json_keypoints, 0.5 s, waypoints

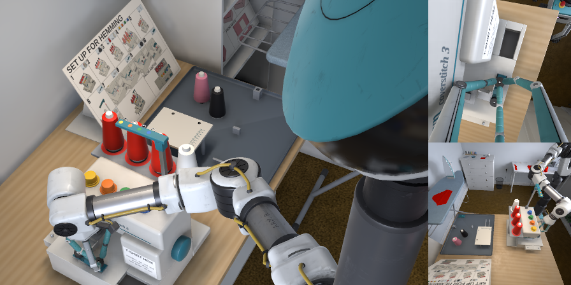R 623 -373 891, -4 -10 -99, 31 94 -11, 13, tips 0 -15 200, 12 7 199, -9 5 198. Base. Camera -46 291 2243, 32 -61 -72, -89 -46 0
{"arm": {"points": [627.5, -361.7, 1009.9, 617.4, -389.2, 892.3, 627.9, -357.7, 888.8], "thumb": [0.0, -14.6, 199.7], "index": [12.2, 7.4, 199.4], "middle": [-9.1, 5.3, 198.0]}, "base": [0.0, 0.0, 0.000]}

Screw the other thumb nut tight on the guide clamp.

{"arm": {"points": [626.5, -364.2, 1003.7, 602.1, -375.2, 885.2, 639.9, -377.3, 883.7], "thumb": [0.0, -14.3, 199.9], "index": [13.3, 8.1, 200.0], "middle": [-13.5, 7.3, 199.6]}, "base": [0.0, -0.3, 0.000]}
